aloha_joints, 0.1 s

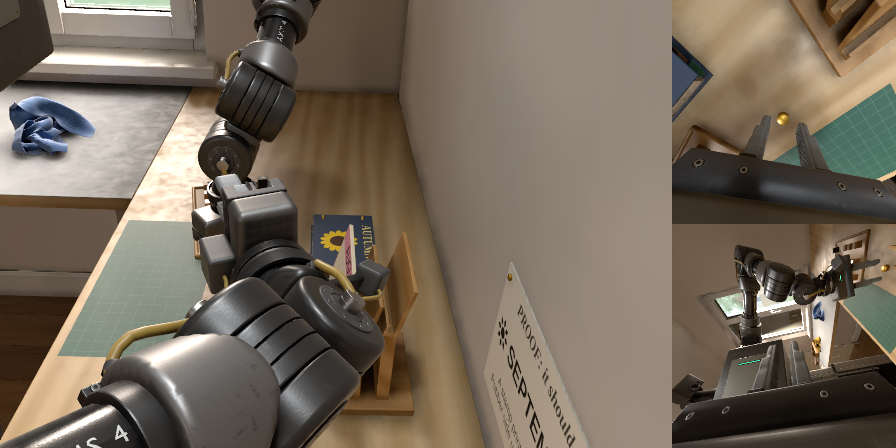R joints 61 50 -84 106 -23 53 -40, 392 -99 317, -40 92 0, 0 0 -100, 16. L joints 72 19 -118 114 -65 -29 130, 349 152 35, 0 0 -100, -79 -61 0, 36. Torso joints 813. Base. Camera 484 -581 602, 1 84 -54, 100 1 4
[1.264, 0.335, -2.062, 1.988, -1.133, -0.499, 2.270, 0.32, 1.057, 0.865, -1.459, 1.859, -0.399, 0.926, -0.696, 0.15, 0.813, 0.000, 0.000, 0.000]

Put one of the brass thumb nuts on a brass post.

[1.249, 0.338, -2.063, 1.965, -1.120, -0.505, 2.252, 0.32, 1.057, 0.865, -1.459, 1.858, -0.399, 0.925, -0.696, 0.15, 0.813, 0.000, 0.000, 0.000]
